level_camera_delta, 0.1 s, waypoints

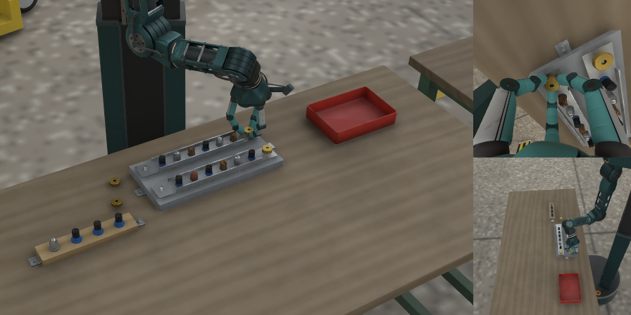R 76 1186 1593, 1 100 0, -45 0 -89, 19, tips 0 -19 152, 15 9 152, -15 9 152. Base. Camera 1229, 2 63 78, 100 -4 0

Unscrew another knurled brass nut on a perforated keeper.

R500499500500522501501t500500499i500500500m499501500
